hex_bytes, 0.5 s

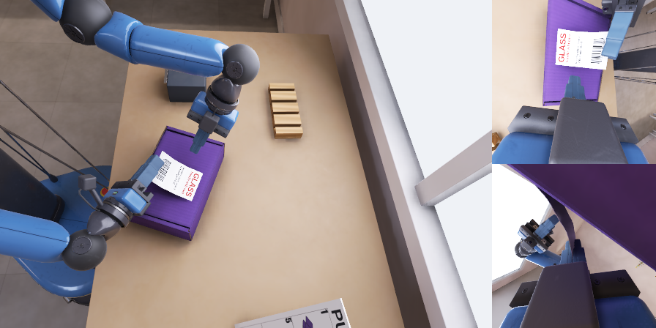R -151 634 336, 44 8 89, -67 69 27, 4. L -62 633 384, -39 87 -31, -90 -29 33, 0. Base. Camera 769, 7 88 47, 100 -8 0

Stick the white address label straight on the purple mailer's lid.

89780E82674683DC5AFFF9017E58A1800800800FFF800800800
